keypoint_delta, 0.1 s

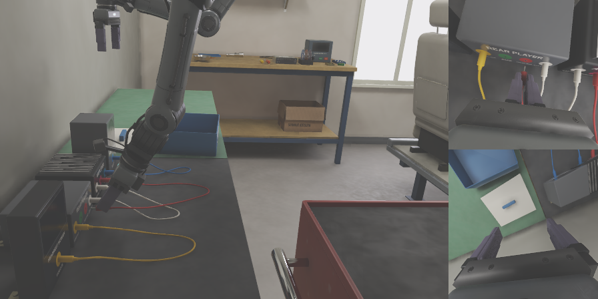R -394 136 1404, 0 100 0, -20 0 -98, 94. L -273 458 862, -54 84 -4, -8 0 100, 11. Base. Camera 511, 1 33 94, 100 -4 0

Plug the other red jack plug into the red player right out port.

L499500500500500488499500510
